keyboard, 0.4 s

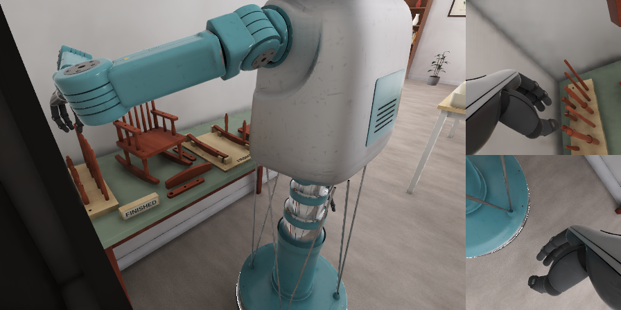R 451 794 892, 50 74 -45, -56 67 49, 30, tips 15 24 124, 21 69 125, 4 69 125. L -485 298 702, 1 100 0, 95 -1 -32, 25, tips 15 -27 125, 24 -67 125, 6 -67 125. Base. Camera 1260, 0 49 87, 100 0 0

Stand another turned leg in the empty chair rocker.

L> a23 f72 s23 q3
